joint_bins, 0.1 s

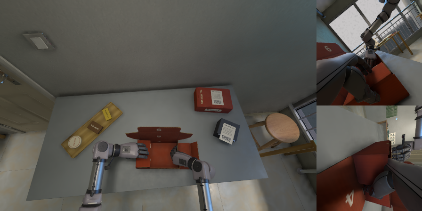R joints -20 -6 101 47 -58 -134, 354 -111 21, 68 8 -73, -13 99 -1, 0, tips 15 41 123, 21 53 126, 5 51 125, -11 49 121, -28 47 109. L joints -7 5 99 70 -90 -89, 323 95 87, 0 -47 -88, 1 88 -47, 57, tips 15 -6 125, 23 -77 125, 5 -79 125, -13 -76 122, -34 -76 109. Torso joints 592. Base. Head 0 63. Camera 224 0 905, 45 0 -89, 0 -100 0

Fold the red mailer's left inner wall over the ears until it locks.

128 128 128 128 128 128 0 128 128 128 128 128 128 128 128 128 128 128 128 128 128 128 125 125 131 120 133 119 139 128 127 128 128 129 128 128 128 128 128 128 128 129 129 128 128 128 128 128 128 128
